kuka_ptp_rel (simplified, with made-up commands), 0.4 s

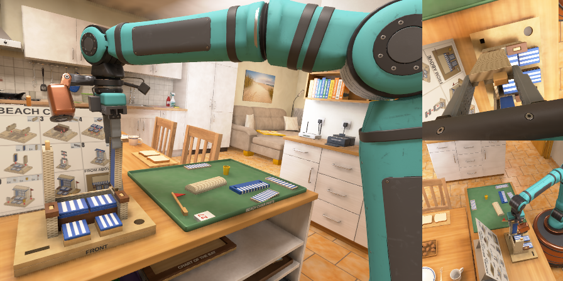R joints -53 9 85 -4 89 -61, 479 535 1008, 4 -7 -100, -91 -41 0, 55. Base. Camera -127 427 1136, 95 -24 -18, -22 -97 9

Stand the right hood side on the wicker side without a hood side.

PTP_REL {A1 -0.04, A2 -0.06, A3 1.14, A4 0.00, A5 -1.07, A6 0.12}
GRIP(46.0)
